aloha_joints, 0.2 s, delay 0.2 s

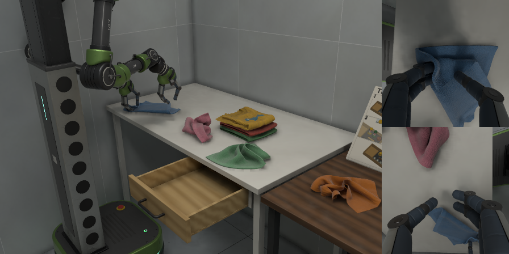R joints -27 -27 121 -30 -54 -131, 367 -126 910, 16 7 -98, -97 19 -15, 25, tips 0 -22 146, 12 20 146, -12 20 146. L joints -32 -34 103 -67 -39 -94, 329 180 810, 33 6 -94, 92 18 34, 29, tips 0 23 146, 12 -23 146, -12 -23 147. Torso joints 743. Base. Camera -584 -1572 1479, 55 74 -38, 79 -61 -5
[-0.553, -0.592, 1.802, -1.172, -0.689, -1.634, 0.23, 0.000, 0.023, 0.146, 0.012, -0.023, 0.146, -0.012, -0.023, 0.147, -0.472, -0.478, 2.115, -0.522, -0.939, -2.288, 0.20, 0.000, -0.022, 0.146, 0.012, 0.020, 0.146, -0.012, 0.020, 0.146, 0.743, 0.000, 0.000, 0.000]

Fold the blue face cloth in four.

[-0.471, -0.617, 1.923, -0.965, -0.670, -1.881, 0.25, 0.000, 0.024, 0.146, 0.012, -0.024, 0.147, -0.012, -0.025, 0.147, -0.497, -0.356, 2.011, -0.508, -1.004, -2.284, 0.20, 0.000, -0.022, 0.146, 0.012, 0.021, 0.146, -0.012, 0.021, 0.146, 0.743, 0.000, 0.000, 0.000]
